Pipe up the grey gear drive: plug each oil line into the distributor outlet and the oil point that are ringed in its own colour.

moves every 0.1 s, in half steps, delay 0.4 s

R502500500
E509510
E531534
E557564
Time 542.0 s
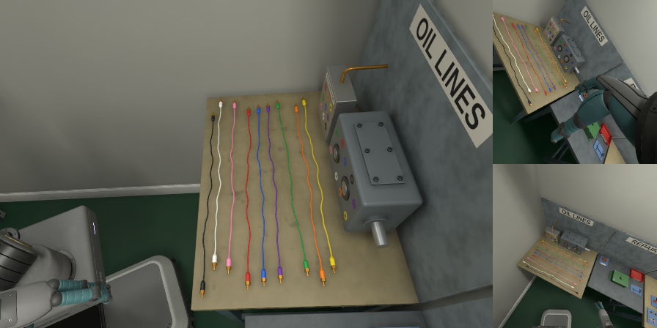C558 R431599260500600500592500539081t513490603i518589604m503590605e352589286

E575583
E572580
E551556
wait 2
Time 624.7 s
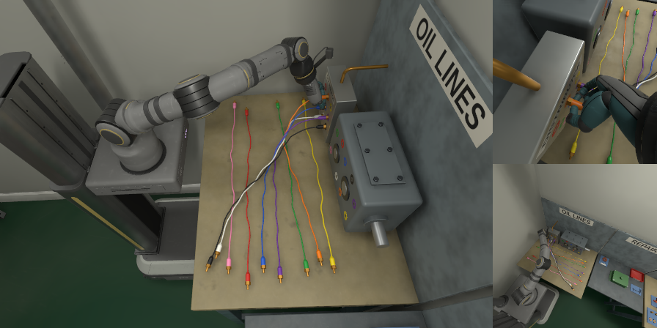C558 R550669419555568548500558418001t512530588i515550592m506538553e462615370

R433460485491472493500t501496501i499505500m500499505e456448441
R423458500486456488500t501496501i499503500m500498506
R421458516484446484500i500501500m500499506
R431458541482440482500t501498501m500500505
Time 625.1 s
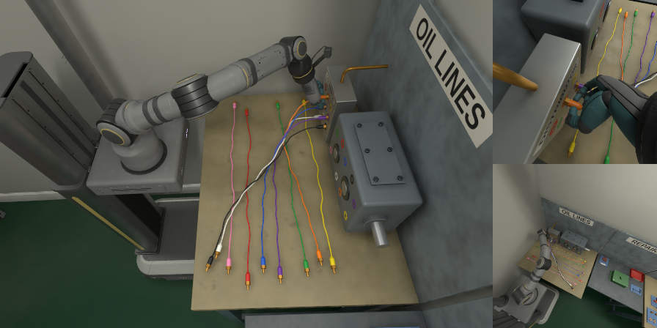C558 R548667418555569548500557418005t512528589i515553591m506538553e461613368

R446460562481438480500
R468464579479436481500
R489470588479436481500
R510480591479436481500
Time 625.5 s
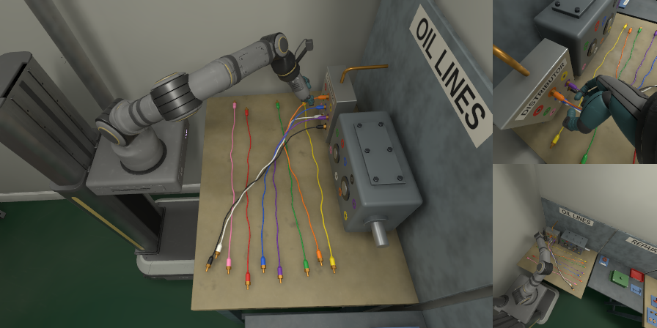C558 R537661418548569555522551417010t513523590i514557591m506536559e454605360

R526496589481436480500
R532524576481436480500
R532552560481438480500
R526576541481438480500
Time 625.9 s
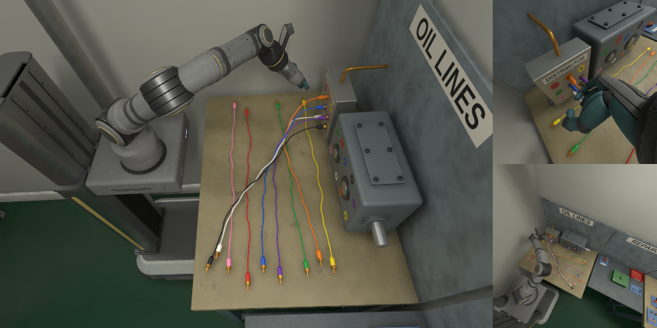C558 R531656430535571561554538425011t514523590i514557591m506537562e450601359

R517590524481438480500
R509598511481436480500e526556480
R506600501481436478500
R505600495483436478500
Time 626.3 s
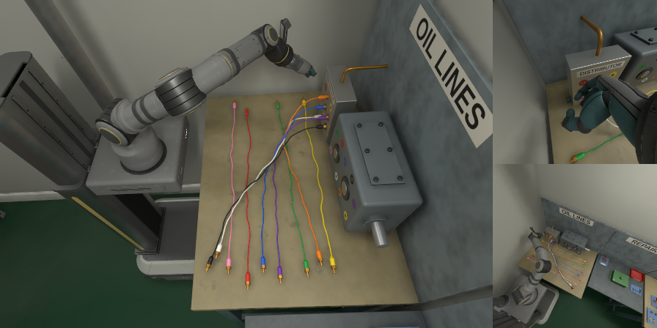C558 R535659442521575563580524444012t514523590i514557591m506537562e455605363

R507600489483438480500
R508594481486450484500
R509584473489464489500
R510568470493480493500
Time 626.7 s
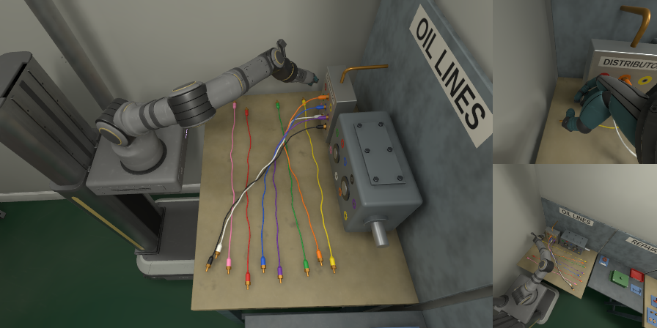C558 R537674444509579560596510473012t514523590i514557591m506537562e460613362

R510550470e506534485
R507530479e502522488
R504514487500498500500
hold
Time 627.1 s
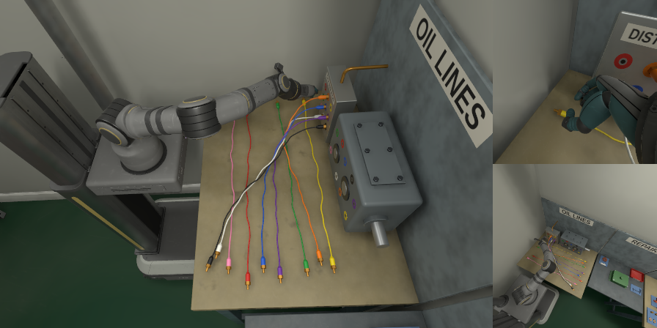C558 R538689442500583555600501498012t514523590i514557591m506537562e462621359

hold
R500498498
hold
R500498500t500501500i500498500
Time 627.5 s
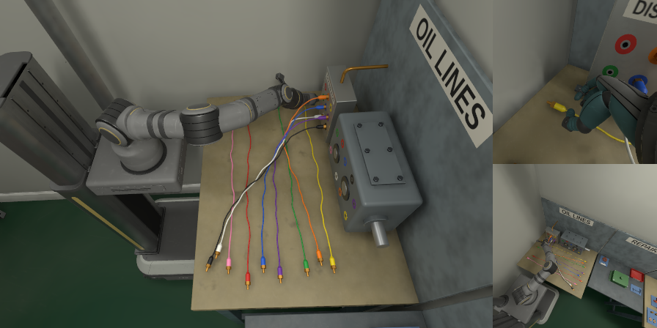C558 R539694438499584554600500501012t514523590i514557591m506537562e463625358

R499504510t501504499i501497499
R499510520500502500500t500501500i500498500
R498520533t501504499i501496499
R499526536t500499501i499500501
R500530530500502500500i500501501
R503532522
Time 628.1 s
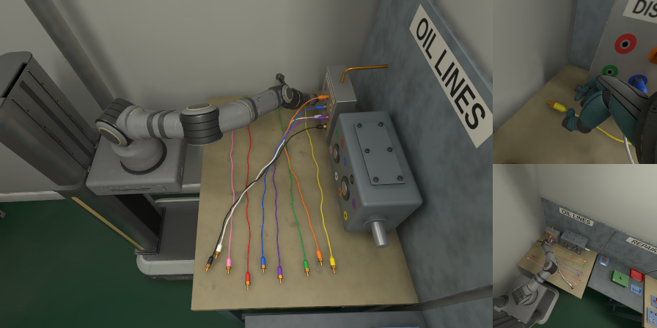C558 R539694439499584554600500501009t514524590i515555591m506537562e464626358

R508530511t500499500i500501500
R509526505
R508522501
R504518499
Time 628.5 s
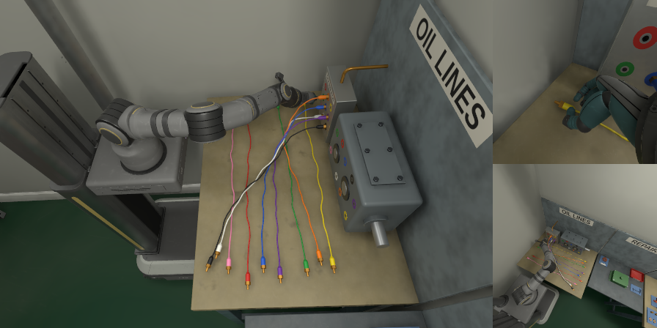C558 R539698444500584554600500500008t515525591i515554591m506537562e465628362

hold
hold
hold
hold
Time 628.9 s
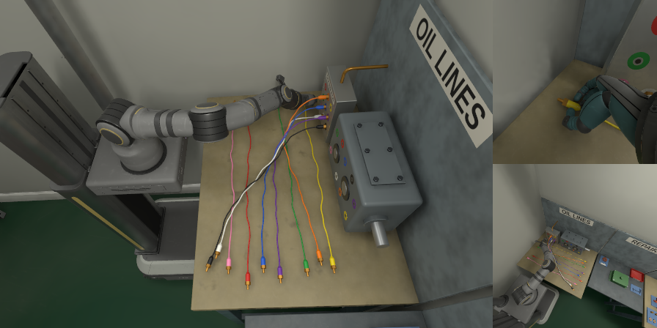C558 R540702445500584554600500500009t514524591i515555592m506537562e466631364

Rm499500501
Rt500505500i501495500
hold
Ri500495500
Ri500495500
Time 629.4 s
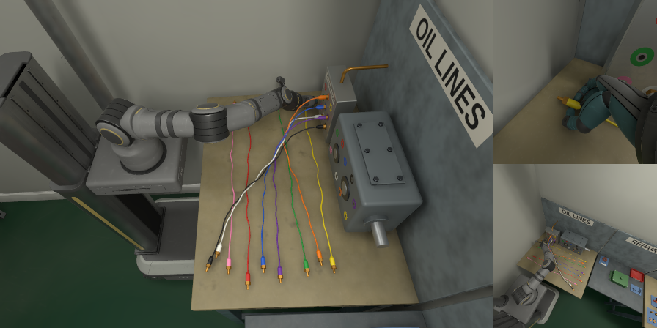C558 R540703445500584554600500500009t515524590i515555591m505537562e466632364

Rt499498500i500499500
Rt500501498i501496498m501500499
Rt500505497i501494497m501500497
Rt500505498
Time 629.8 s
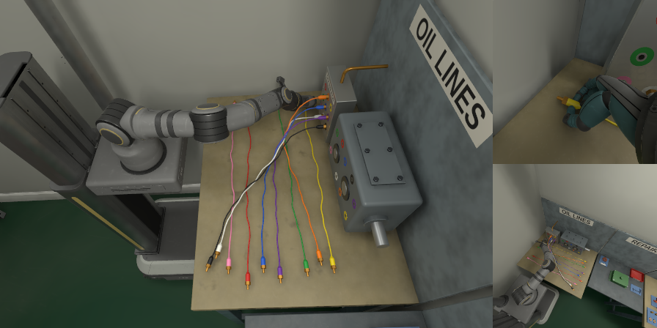C558 R540703445500584554600500500004t515527591i515551592m505536562e466632364

Rm500500497
Rm500500497
hold
Rm500500497
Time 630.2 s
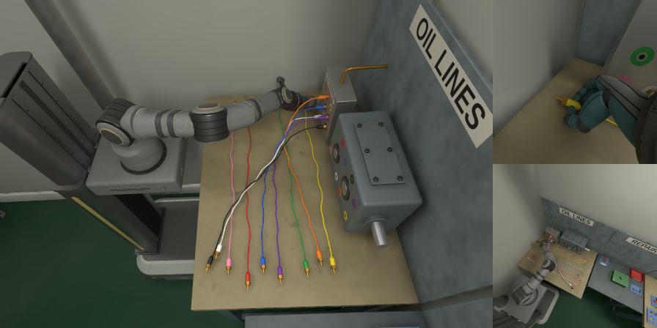C558 R540703445500584554600500500003t515527590i516549591m506536560e466632364

hold
hold
Rm500500498
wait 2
Rt500508497i501493497m500501499
R498498498t501510496i502491495
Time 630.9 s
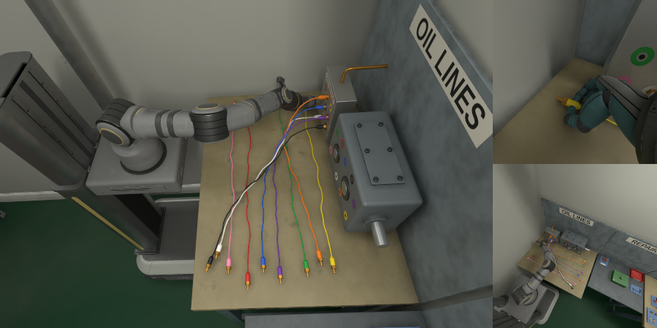C558 R540703445500584554600500500002t515527590i516548591m506537554e466632364

R490486497502502500500m500501499
R479470497502508502500t501510496i502490495
R469448492507522507500t500507497i500493497e488474469
R460432489512540513500t500504498i498496498e483466464
R457422481516554518500t501504498e479460462
R458416475517560520500e478454469
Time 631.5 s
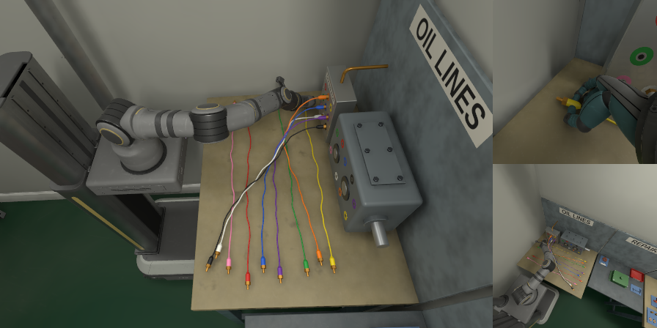C558 R539702445500584555600500499002t515528590i518548591m506538553e466631363

R461414467519562520500t502506498i501495498
R467414462519564522500t502507497i501494497
R472416455519564522500t502508496i502493496
R477416451517564522500t501509496i501491496
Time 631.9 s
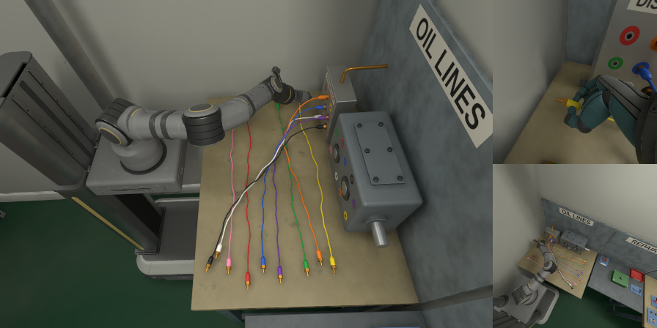C558 R533691443508580559597509476003t514527590i515548591m506538553e463626358

R483420444517564522500t501510495i501491495
R486422439517564524500i501490495e474462483
R489430431519564524500e473470481
R492438426519564524500e475476479
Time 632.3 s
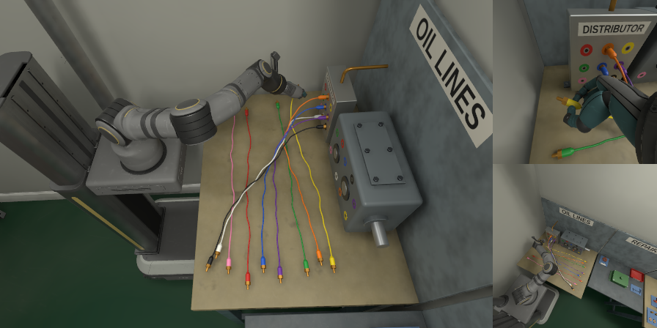C558 R529680438518576563584521450002t515528590i516548591m506538553e460619355

R499452417519564522500e477480479
R507468412519566522500e481488480
R519488411517564522500t501509496i501492496e490498485
R529506415517564522500t501505498i501495498e503510494
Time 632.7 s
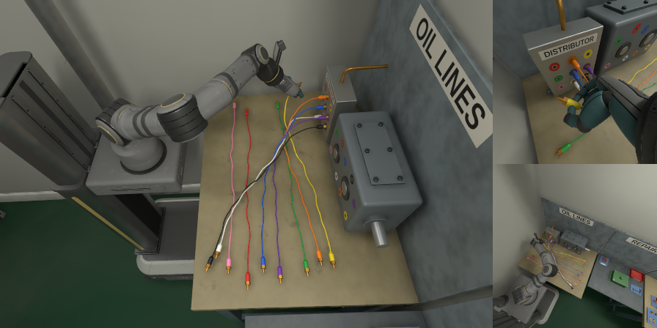C558 R528668428531573561559536428002t515528590i515548591m506538553e456613352

R545522432517562522500t501504498i501496498
R556530448517558520500
R556530468512542515500t501505498
R548526484t501507497i501494497
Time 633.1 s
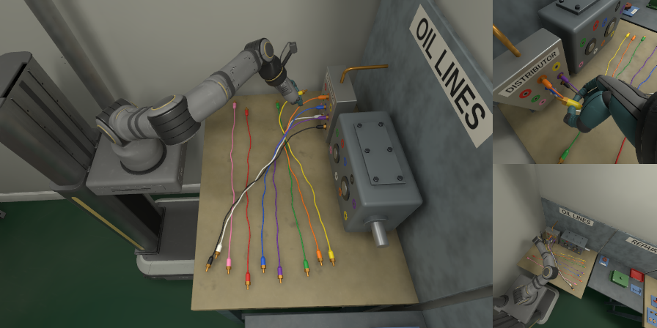C558 R530663413544571555523550417002t515528590i515548591m506538553e453611348

R531518494503512504500t501508497i501493496
Rt501509496
Rt501505498i501495498
Ri501496498
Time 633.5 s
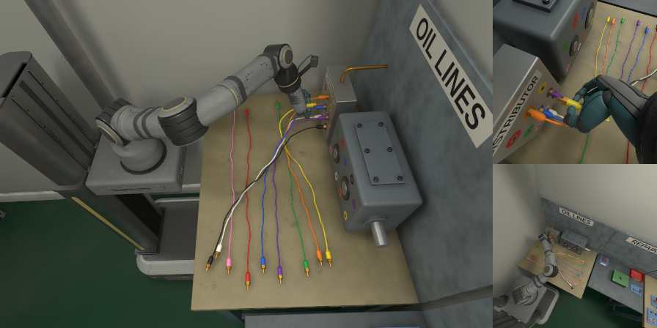C558 R537667407550572548498557418003t515527590i516548591m506538553e456614351

hold
R500498498
hold
hold
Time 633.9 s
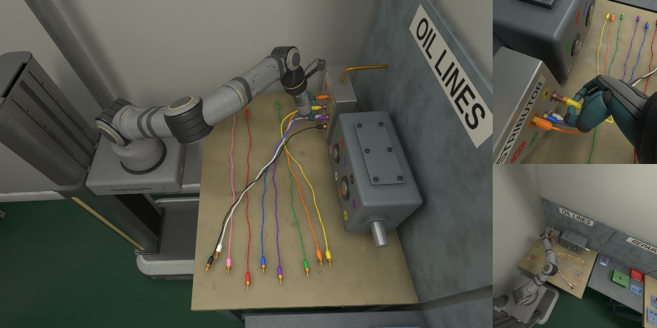C558 R540669407551572547495557418003t515528590i515548592m506538553e458616353

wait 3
R510498499500496500500
R520500499500492500500
R526500499
R524500499
R520498499500498500500
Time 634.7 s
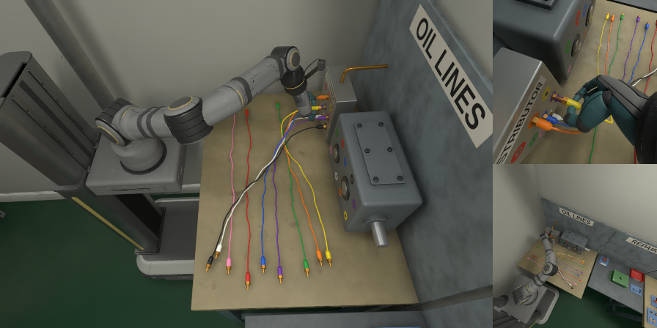C558 R540669406551572547495557418003t515528590i516548592m506538553e458616353

R516498500
R514500500
R512500498
hold
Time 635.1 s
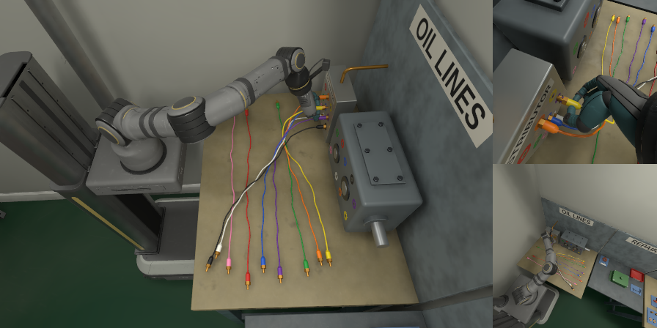C558 R544669406550572549497557418003t515528590i516548592m506538553e459618355

Ri501494497
Rt501506498
Rt501507498i501492496
Rt501508497i501491495
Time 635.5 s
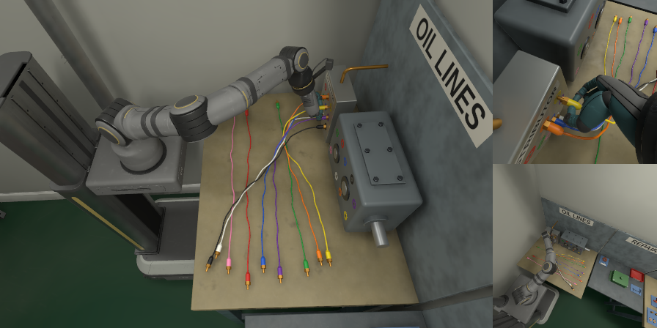C558 R546669407549572549498557418003t515528590i516548592m506538553e460618356

Rt502509497
Rt502510495i502490494
R496500499t502510496
R486500500
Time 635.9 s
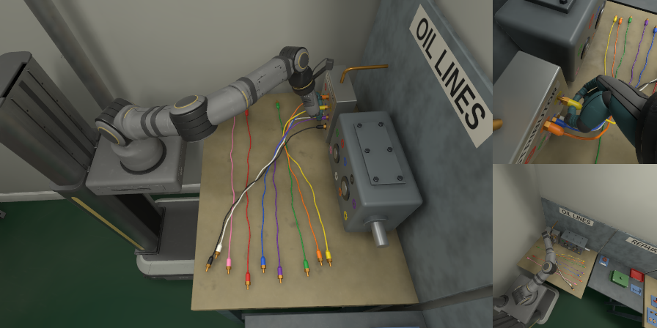C558 R546669407549572549498557418002t514528590i515548591m506538553e460619356

R480500499
R476498499t502508497i502491496
R482498498t502505498i501494497
Rt501504499i500495498
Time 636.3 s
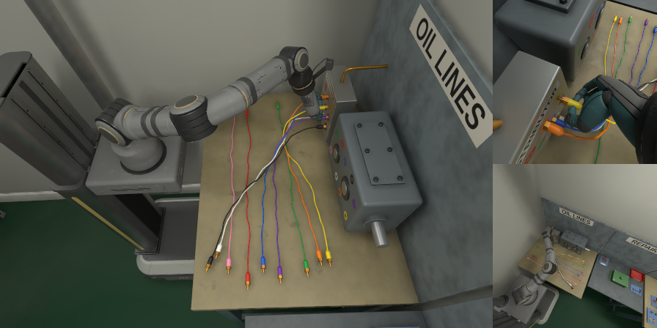C558 R546669406550572549498557418002t514528590i515548591m506538553e460618356

Rt501504498
hold
hold
R504500497500494502500
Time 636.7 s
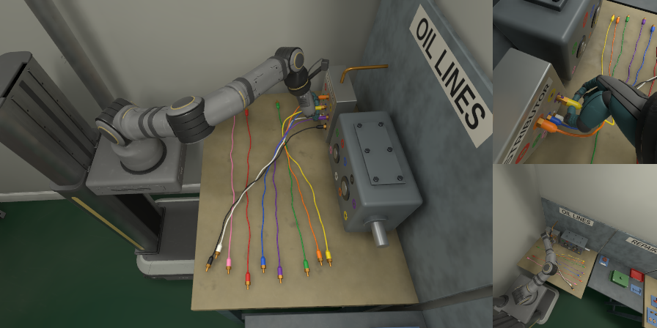C558 R543669406550572549498557418002t515528590i516548591m506538553e459617354

R508502497501490504500
R512502498
R514502500
R516500500
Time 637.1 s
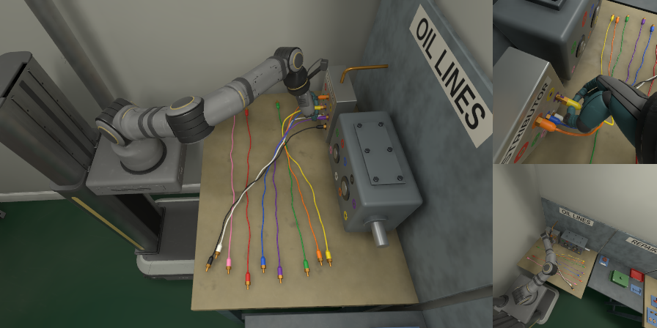C558 R542669407550572549498557418003t515527590i515548591m506538553e459617354

R514500500
R514498498
R512498498
hold
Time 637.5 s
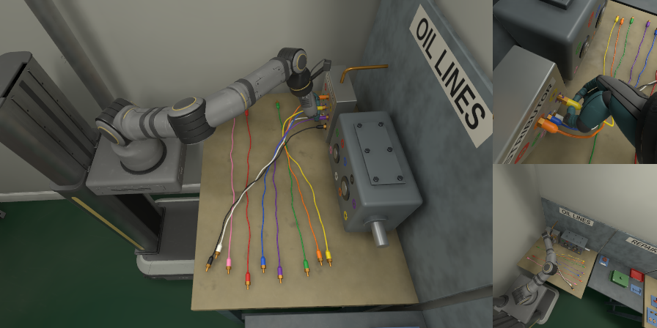C558 R544670407546573551500557418003t515527590i515548591m506538553e459618354

hold
Rt501505498
Rt501507498i501494497
Rt501508497i502493496
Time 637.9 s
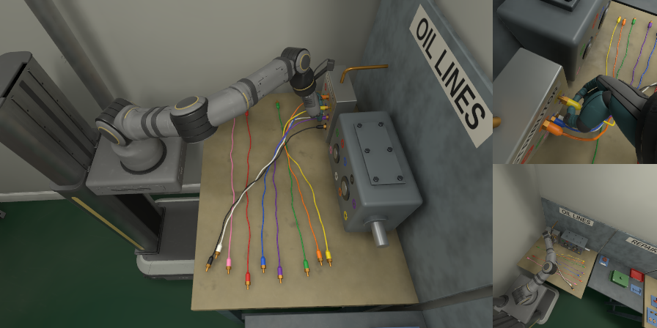C558 R546669407546573551500557418003t515527590i515548591m506538553e460619356

Rt501509496i502492495
Rt501509496i502491495
R504500499500502498500t502515492i502486491
R508500499499504494500t502518490i502484489
R514498500501508490500i503483489
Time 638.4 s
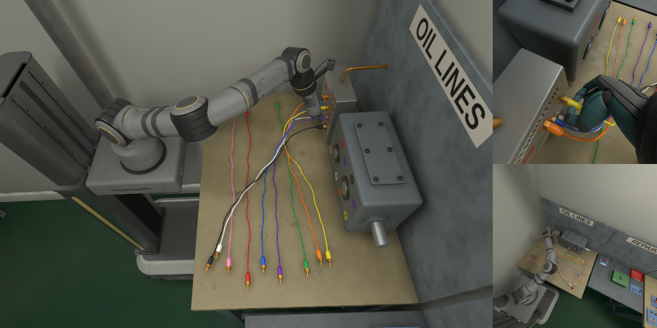C558 R546669407546573551500557418003t515528590i516548591m506538553e461619356

R516498500500508488500t503518490
R518498500500508488500
R520500501
R522498501499504494500
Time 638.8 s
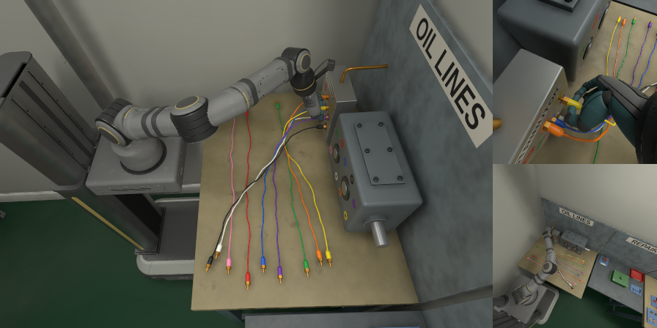C558 R547670406548572550500557418001t514529590i516548591m506538553e461619356

R524498501
R524498499
R518500500
hold
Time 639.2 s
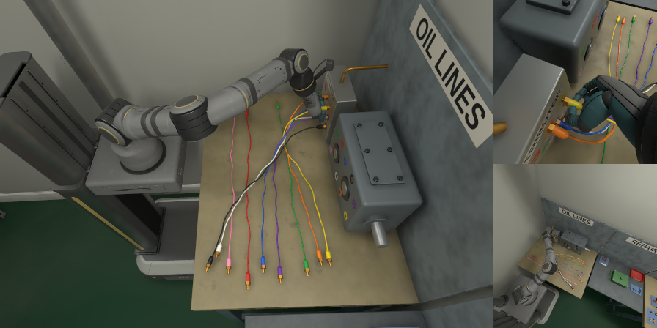C558 R548669406553570548500557418001t513529590i515548591m506538553e461619357

hold
hold
R510500499t503509496i502490495
R504500499t501500500i500499500
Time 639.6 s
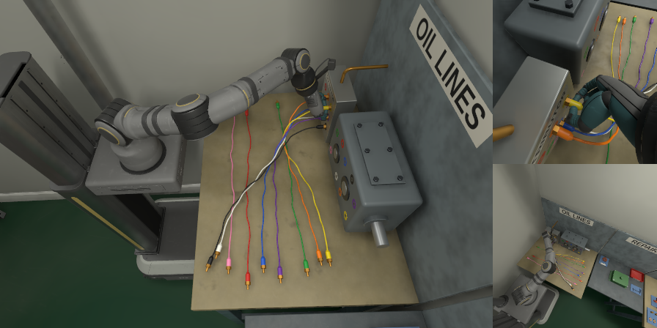C558 R550669407554569548499557418001t512530589i515548591m506538553e461619358

R500500498t500499500i500501500
R494498497t500498500i500501500
R481488492t500498500i500502500
R468474486500498500500t500498500i500502500
R445464483496486497500t501495500i499506499m500499503e463470448
R422462490491470491500t502496501m500499506e447462434
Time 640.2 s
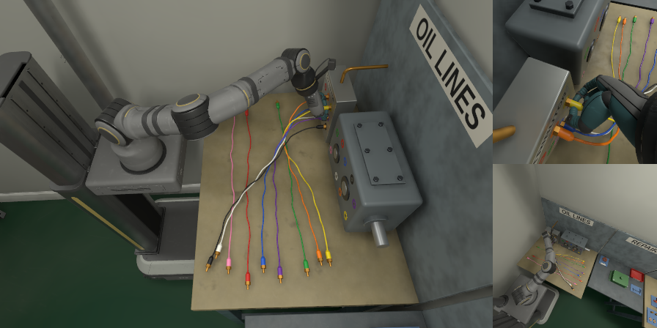C558 R550669407555569548500557418004t511528590i515550592m506538553e461619358

R404478505486454486500t502498501m500498506e438462427
R392494524482442482500m500500505e437464434
R388512541479436481500t501500500m500500504
R390524551479432481500
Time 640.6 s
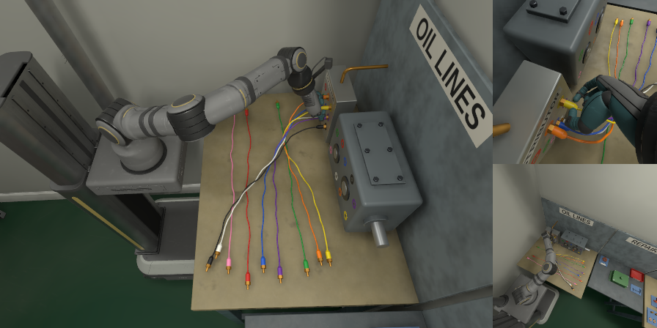C558 R546666405554569548501557418008t512525589i515553592m506537553e459616354

R390530557479432481500
R393534560479432481500
R395536562479432481500e476490483
R397538564479432481500e484496488
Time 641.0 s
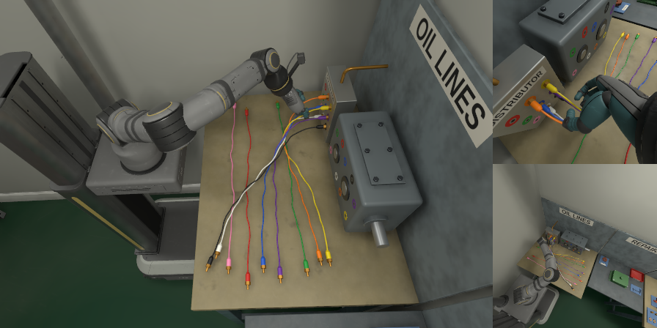C558 R531664408546569556528548417011t514523590i514557591m506536560e449610344

R399540564479430481500e491498493
R400542566479432481500e500500500
R401546563479432481500e507502505
R404552565479432479500e518506514
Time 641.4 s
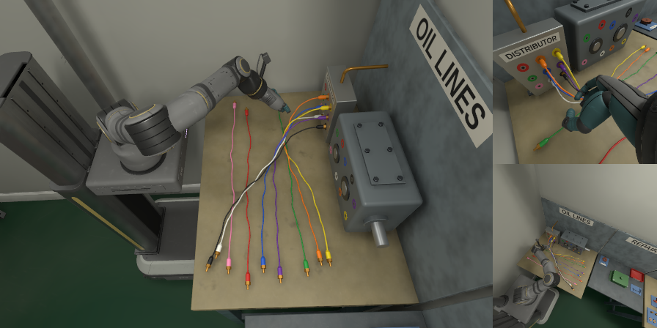C558 R514669417533571562561534428011t514523590i514557591m506536562e443607340

R416558565479432479500e529512522
R426564568479432481500e540520531
R439566556482438482500e542526529
R447566539484448486500e537530521
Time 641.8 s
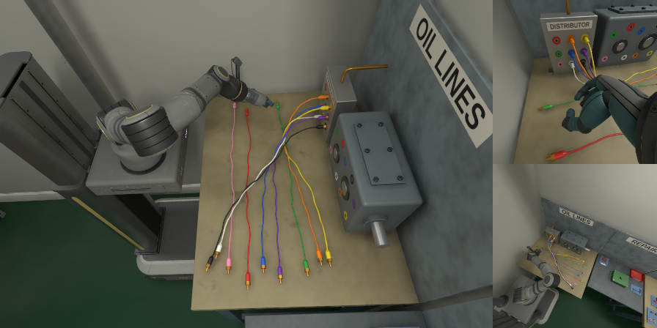C558 R498676427518576563586519452011t514523590i514557591m506536562e443607339

R456558520489464489500
R466546504
R480530499
hold
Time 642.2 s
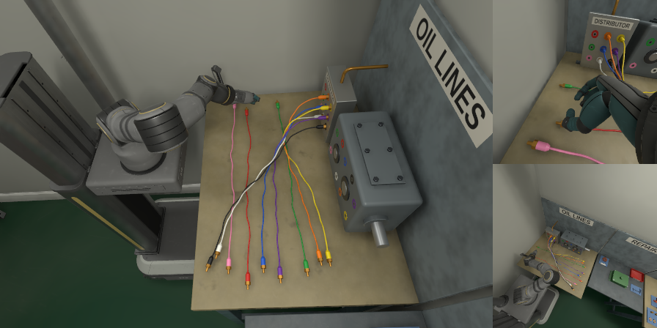C558 R485685437505581558599505484011t514523590i514557591m506536562e448609343

R498506498500498500500
hold
hold
hold
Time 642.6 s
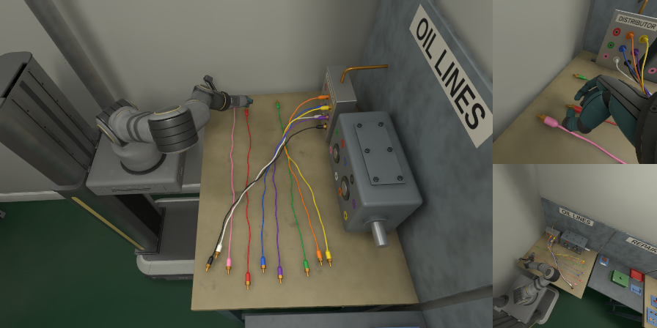C558 R479694439500584554600500500011t514523590i514557591m506536562e452614345

hold
hold
hold
R502500500
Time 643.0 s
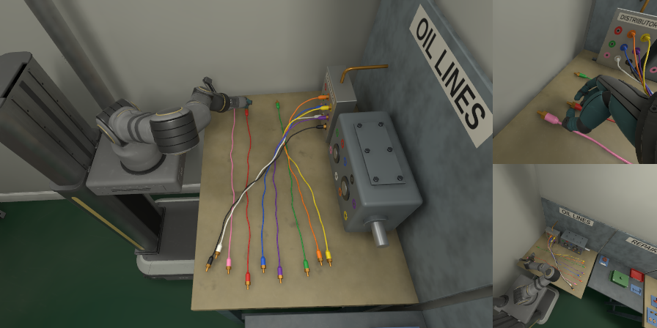C558 R479694439500584554600500500011t514523590i514557591m506536562e452614345

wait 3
R494506513t500501500i500498500
R487512526500502500500t501504499i501497499
R479520539t501501500i500499500
R475526544t501504499i501496499
R474530532500502500500t500499501i500500501
R476530517t500503499i500497499
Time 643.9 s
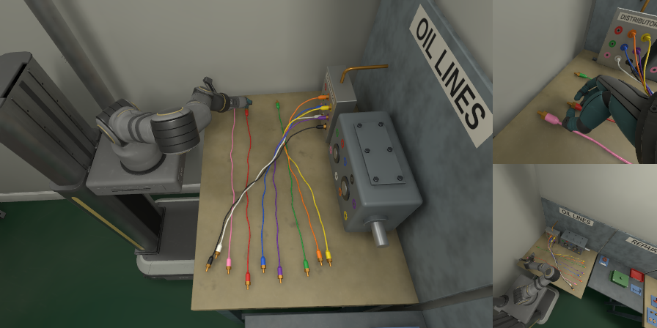C558 R479695440500584554600500500010t514523590i514556591m506536562e453614345

R482530504t500498501i500502501e519534510
R490526499i500502501e513530504
R496524499
R498518500
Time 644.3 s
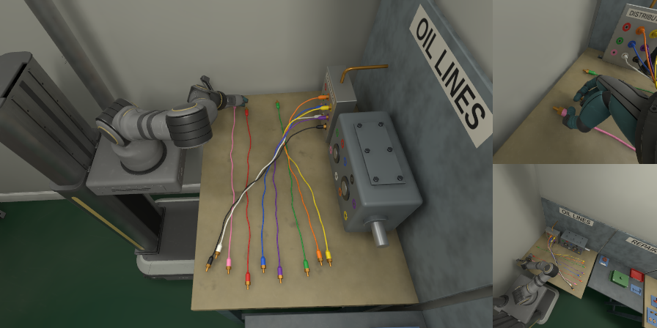C558 R475699446500584554600500499007t515525590i515553591m506536562e458619351

R500512500
hold
Ri499500500
Rt499500500m499501501
